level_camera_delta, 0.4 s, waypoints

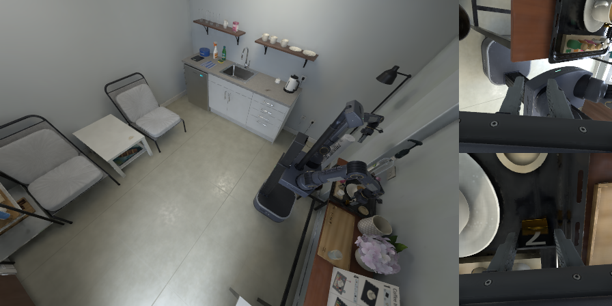R 1092 1110 435, 0 100 0, -55 0 -84, 49. L 1311 952 950, -31 82 -48, -45 -57 -69, 31. Base. Camera 2167, 7 79 61, 100 -9 0

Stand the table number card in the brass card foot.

R500502501500500500515 L500500500 B500500500
